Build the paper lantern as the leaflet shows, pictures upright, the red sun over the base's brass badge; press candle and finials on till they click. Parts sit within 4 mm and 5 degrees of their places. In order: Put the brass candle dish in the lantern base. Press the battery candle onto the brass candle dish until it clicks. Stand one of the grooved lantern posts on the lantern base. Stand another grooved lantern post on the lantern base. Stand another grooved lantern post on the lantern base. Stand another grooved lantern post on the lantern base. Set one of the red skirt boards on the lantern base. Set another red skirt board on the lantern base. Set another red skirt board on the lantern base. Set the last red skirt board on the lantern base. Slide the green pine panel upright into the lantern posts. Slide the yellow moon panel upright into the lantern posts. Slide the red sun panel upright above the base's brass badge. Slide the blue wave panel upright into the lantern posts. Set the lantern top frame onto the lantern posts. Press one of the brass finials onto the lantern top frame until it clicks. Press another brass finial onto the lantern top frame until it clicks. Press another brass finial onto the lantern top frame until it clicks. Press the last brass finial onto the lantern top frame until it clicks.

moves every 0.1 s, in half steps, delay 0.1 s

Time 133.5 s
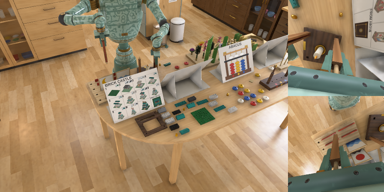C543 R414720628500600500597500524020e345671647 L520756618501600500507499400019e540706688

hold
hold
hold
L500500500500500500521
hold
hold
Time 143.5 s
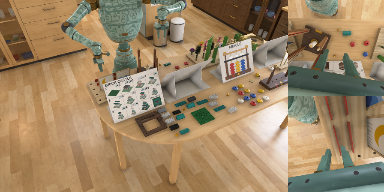C543 R401772621500600500546500411028e343691653 L532723664500600500597500524040e577676721

R502522499
R502544499500498500500
R503558497
R503560497500498500500
R502554499
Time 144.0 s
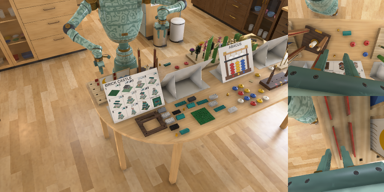C543 R402782620500600500547501412028e347697654 L532723664500600500597500524040e577676721

R500548500
R500540500
R501532502
R498520501
R500506500
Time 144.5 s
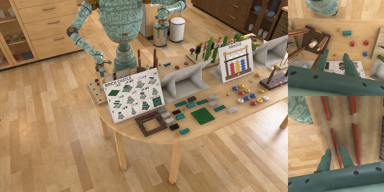C543 R402794620500600501548501412028e351702654 L532723664500600500597500524040e577676721

hold
R501498502499500498472
hold
R500498500500500500500
hold
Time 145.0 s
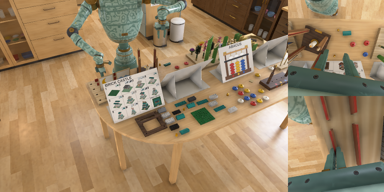C543 R402794620501600500548500412004e351702654 L532723664500600500597500524040e577676721

hold
hold
R496478501
R497452503
R501430504
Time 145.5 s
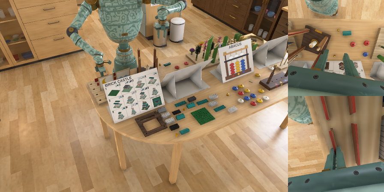C543 R402789620500600500548500412004e348700654 L532723664500600500597500524040e577676721

R514422504500496500500
R543422509500484500500
R572430515501472502500
R588434518501466502500e549476463
R592434519500466500500
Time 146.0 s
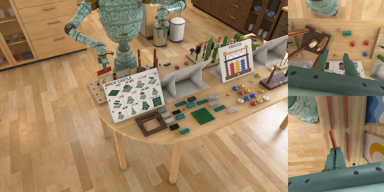C543 R415770623500600500563500422004e352692649 L532723664500600500597500524040e577676721

R591436522500468500500
R589438522500468500500
R591436522500466500500
R590436520502466499500
R588436520502466499500
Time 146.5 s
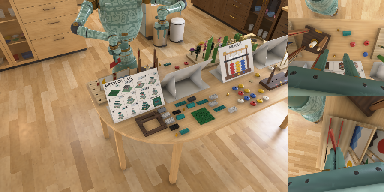C543 R439753628500600500584500445004e370686640 L532723664500600500597500524040e577676721

R588436520500468500500
R589436522500468500500
R589436522500466500500
R588438520500466500500
R588438520500468500500
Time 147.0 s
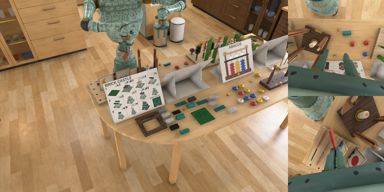C543 R463736633499600500596501474004e392676637 L532723664500600500597500524040e577676721

R587438523499468498500e585472511
R582444520499468498500e583478516
R557476513500470500500e559496515
R534508508500472500500
R514516504499484498500
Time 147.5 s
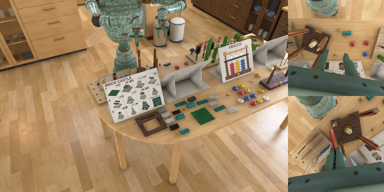C543 R482727637499600501600501503004e410673640 L532723664500600500597500524040e577676721

hold
hold
hold
R503516497499498503500
R505530494
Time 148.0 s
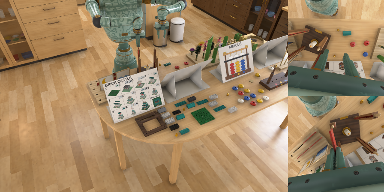C543 R482729636499600500600501505004e411675641 L532723664500600500597500524040e577676721

R503534497
R501530497
R500518500500498500500
hold
hold
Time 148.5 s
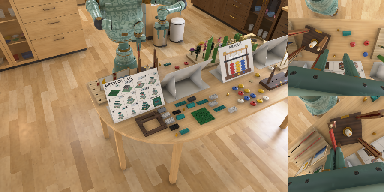C543 R483735636499600500600501506004e412678642 L532723664500600500597500524040e577676721

hold
R498502501
R499504503499502498500
R499506503
R501506502
R500506500
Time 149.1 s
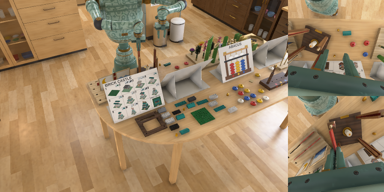C543 R483736636499600500600501505004e412679642 L532723664500600500597500524040e577676721

R500508500
R498510501
R499510503
R498510501
R500510500
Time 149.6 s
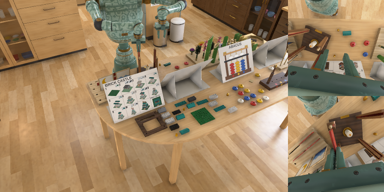C543 R483739636499600500600501505004e412681642 L532723664500600500597500524040e577676721

R500508500
R501504502
hold
hold
hold
R498526501500500500508
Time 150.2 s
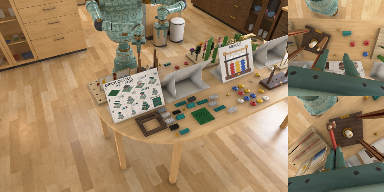C543 R483741636499600500600501505004e412682642 L532723664500600500597500524040e577676721

R498554501
R500570500500500500500
R500572500
R498570501499500504500
R498566501499500509500
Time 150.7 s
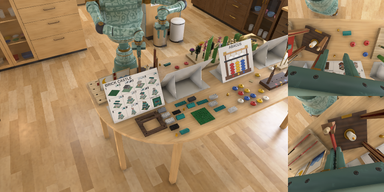C543 R483756636499600501600501505004e414692646 L532723664500600500597500524040e577676721

R499562503497500511500
R499562503498500513508
R498560501499500511508
R498558501499500509500
R496552499499500504508
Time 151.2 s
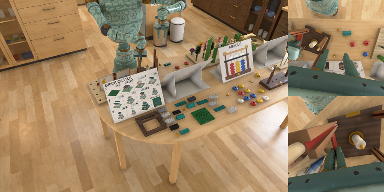C543 R483773636489599500599511505006e423699654 L532723664500600500597500524040e577676721

R497548499
R498544501
R496540501
R498530501
R497522499499500503512
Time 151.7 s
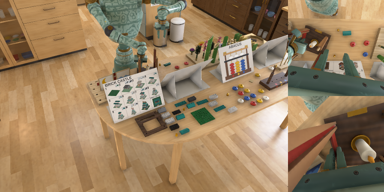C543 R483785636488599500599512505007e427704660 L532723664500600500597500524040e577676721

R497512499
hold
R501498502
hold
hold
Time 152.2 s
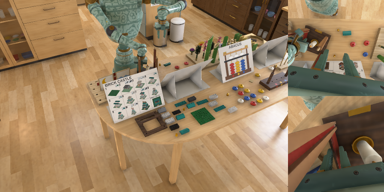C543 R483787636487599500599513505019e429704661 L532723664500600500597500524040e577676721

R500474500499500498500
R500446500
R497432499499500498500
R498426501501500496500
R501414502501500489500
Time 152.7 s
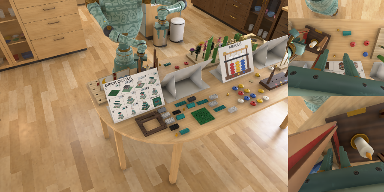C543 R483776636488599499599512505019e421700654 L532723664500600500597500524040e577676721

R500400500501500483500
R500394500501500485500
R500392500503500491500
R500390500
R496394501
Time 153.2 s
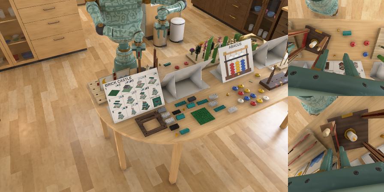C543 R483750636500600499600500505019e411687643 L532723664500600500597500524040e577676721

R474408498500498500500
R448426495500496500500
R420452492503494501500
R402474489503492501500
R393484488501490502500
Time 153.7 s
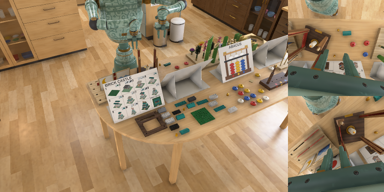C543 R470731635500600499600500509019e395677637 L532723664500600500597500524040e577676721

R391484488501492502500
R392486490503492501500
R391486488503492501500
R393486488501492502500e399498518
R391484488501492502500
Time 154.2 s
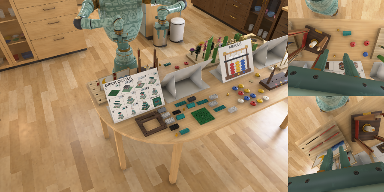C543 R442727632501600499599499517019e367675639 L532723664500600500597500524040e577676721

R392486490501492502500
R398488490501492502500
R420490492503492501500
R444492495
R470494497500498500500
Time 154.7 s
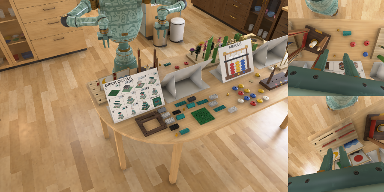C543 R417723630501600500597499524019e346673647 L532723664500600500597500524040e577676721

R489498499
hold
hold
B500500501
B500503509
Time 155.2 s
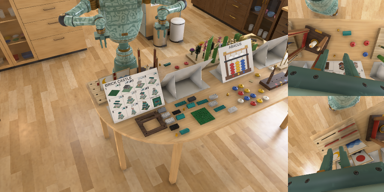C543 R414723629501600500597499524019e345673648 L532723664500600500597500524040e577676721

B500507523
B499511539
B498515552
B498518562
B498520568
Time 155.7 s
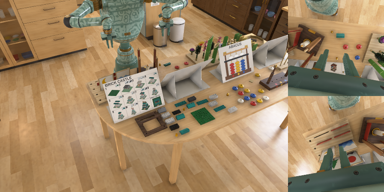C543 R434723629501600500593499537019e366673636 L546723679500600500593500537040e584676744

B498520568
B498518563
B499516557
R496498501 B499513544
R497500499500500500500 B499509529
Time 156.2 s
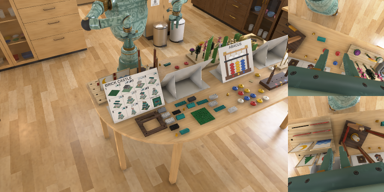C543 R469723634501600500582499557019e399673625 L567723709500600499582500557040e588676779

B500504512
R496500499
hold
hold
hold
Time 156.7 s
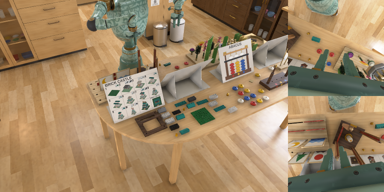C543 R474723635501600500580499560019e403673625 L569723713500600500580500560040e588676783

R479516492500518500510
R451538478500538500500
R431552469500552500500
R422560466500560500500
R418564465500564500500
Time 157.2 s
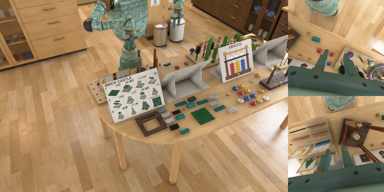C543 R463732631500600500594500533029e389676629 L569723713500600500580500560040e588676783

R420562467500562500500
R418562465500564500500
R417564463500564500500
R418564465500564500500
R420562467500562500500
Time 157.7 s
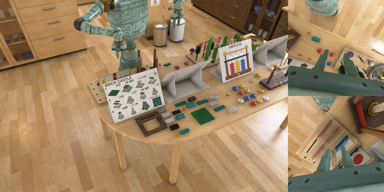C543 R441749621500600500597500474029e372677637 L569723713500600500580500560040e588676783

R420562465498564501500
R420562465498564501500
R420562467500562500500
R423558468500558500500
R439546473497548499500
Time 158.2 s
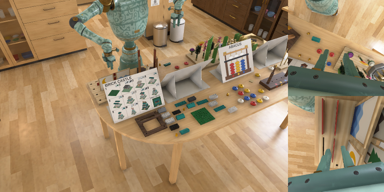C543 R419766612500600501565501424029e364677643 L569723713500600500580500560040e588676783

R456532480497534499500
R476516491500516500500
hold
hold
R503498501498500501500
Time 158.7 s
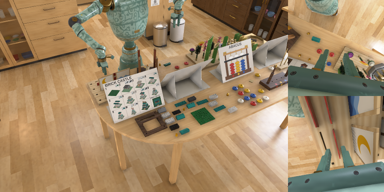C543 R411772609500600500548500412029e363677644 L569723713500600500580500560040e588676783

hold
R500500500500500500500
hold
hold
hold
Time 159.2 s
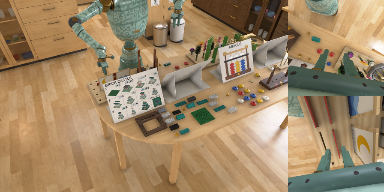C543 R411772609500600500548500412029e363677644 L569723713500600500580500560040e588676783

hold
R501498502
R503500501
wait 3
R493520498
R486544496
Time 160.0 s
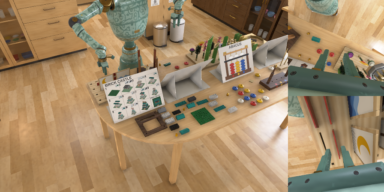C543 R411774609500600500548500412029e364678643 L569723713500600500580500560040e588676783

R484556497
R486560496
R489556499
R496548501
R498540501
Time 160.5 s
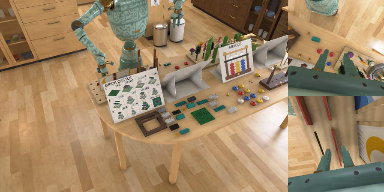C543 R408789608500600500548500412029e368685642 L569723713500600500580500560040e588676783

R498534501500502500500
R500520500
hold
hold
R500498500500500500472
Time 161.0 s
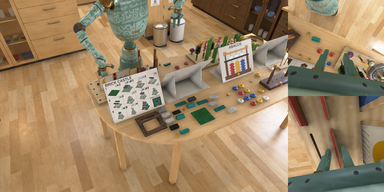C543 R408794608500600500547500412029e370688641 L569723713500600500580500560040e588676783

hold
hold
hold
hold
hold
R497478503500500500500
